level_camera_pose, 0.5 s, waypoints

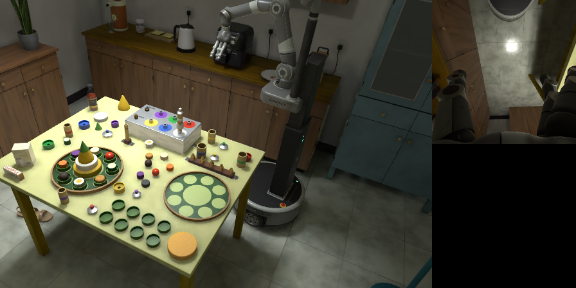R 125 917 2309, 0 100 0, -51 0 -86, 152, tips 0 -93 176, 30 124 157, 0 90 178, -30 124 157. Base. Camera 2133, 5 60 80, 100 -8 0
R531729827500600500449500414152t500500500i500500500m500500500r500500500 B500500500

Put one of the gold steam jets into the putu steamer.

R531729827500600500448500414152i500501500r500501500 B594510624
